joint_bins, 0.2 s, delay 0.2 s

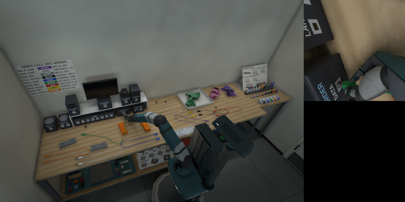R joints 66 46 85 -1 171, 359 -702 41, 49 -87 -6, -13 0 -99, 1, tips 15 35 124, 16 57 125, 7 45 62. Torso joints 475. Base. Camera 534 499 1282, -28 -70 -66, -94 34 3

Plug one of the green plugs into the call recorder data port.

127 126 130 129 128 0 128 128 128 128 128 128 128 128 128 128 128 128 128
